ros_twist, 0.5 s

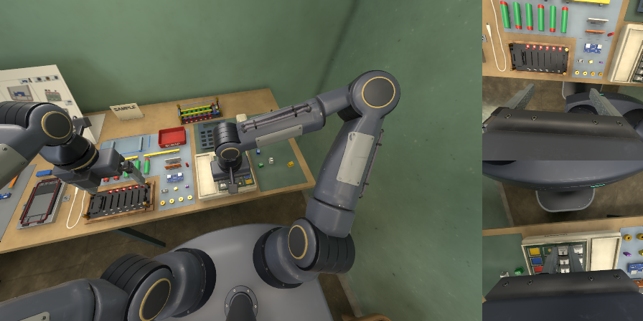R 306 -37 53, -1 0 -100, -2 100 0, 20. L 301 265 178, 0 0 -100, 0 -100 0, 110. Base. Head -12 57. Camera 40 -14 606, 53 -11 -84, -20 -98 0

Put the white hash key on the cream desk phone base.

right_twist: {linear: {x: 0.053, y: -0.104, z: 0.046}, angular: {x: -0.01, y: 0.00, z: -1.02}}
right_gripper: {position: 0.026}
left_twist: {linear: {x: 0.000, y: 0.000, z: 0.000}, angular: {x: 0.00, y: 0.00, z: 0.00}}
left_gripper: {position: 0.110}
cmd_vel: {linear: {x: 0.000, y: 0.000}, angular: {z: 0.000}}
head: {pan: 0.00, tilt: 0.00}
